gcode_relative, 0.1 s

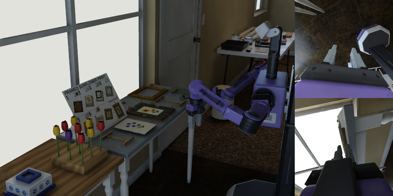R 530 -312 22, 98 -12 -15, -15 2 -99, 14. L 391 404 91, 0 0 -100, -51 -86 0, 45. Base. Camera -39 2163 881, 35 -87 -34, -93 -37 0

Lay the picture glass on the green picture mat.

T1 G91 G1 X4.9 Y-1.3 Z-0.5
